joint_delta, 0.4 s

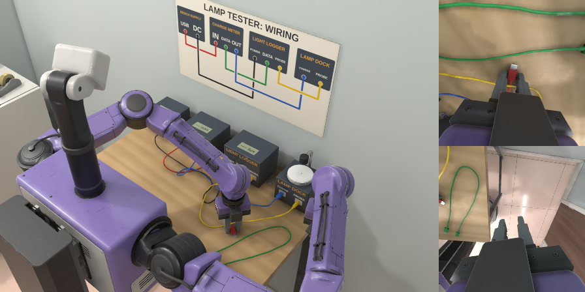R joints 155 90 38 115 -38 -129 55, 404 -420 157, 0 0 -100, 29 -96 0, 26. L joints 104 -11 67 81 -49 -81 -19, 392 -148 14, 0 0 -100, -79 62 0, 23. Torso joints 720. Base. Camera -326 -681 1104, 59 48 -65, 63 -78 0

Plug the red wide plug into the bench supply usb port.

L504501502501505496500500 B500500500
